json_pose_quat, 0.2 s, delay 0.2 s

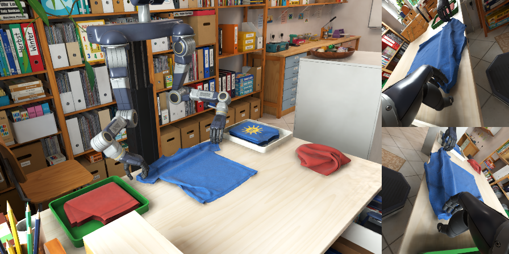R 350 -324 26, 2 3 -100, 36 93 4, 36, tips 15 21 124, 21 72 125, 4 72 125, -13 73 121, -28 75 109. L 353 184 27, 1 -3 -100, -40 92 -3, 36, tips 15 -21 124, 21 -72 125, 4 -72 125, -13 -73 122, -28 -75 109. Base. Camera 1369 -881 717, -69 61 -38, 67 74 -5
{"right": {"position": [0.350, -0.324, 0.026], "rotation": [0.005, 0.183, 0.983, 0.018], "gripper": 0.036, "thumb": [0.015, 0.021, 0.124], "index": [0.021, 0.072, 0.125], "middle": [0.004, 0.072, 0.125], "ring": [-0.013, 0.073, 0.121], "little": [-0.028, 0.075, 0.109]}, "left": {"position": [0.353, 0.184, 0.027], "rotation": [0.002, -0.205, 0.979, -0.017], "gripper": 0.036, "thumb": [0.015, -0.021, 0.124], "index": [0.021, -0.072, 0.125], "middle": [0.004, -0.072, 0.125], "ring": [-0.013, -0.073, 0.122], "little": [-0.028, -0.075, 0.109]}, "base": [0.000, 0.000, 0.000]}

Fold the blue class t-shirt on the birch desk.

{"right": {"position": [0.355, -0.325, 0.043], "rotation": [0.005, 0.187, 0.982, 0.017], "middle": [0.004, 0.073, 0.125], "ring": [-0.012, 0.072, 0.122]}, "left": {"position": [0.357, 0.184, 0.043], "middle": [0.004, -0.073, 0.125], "ring": [-0.013, -0.072, 0.122], "little": [-0.028, -0.074, 0.109]}}
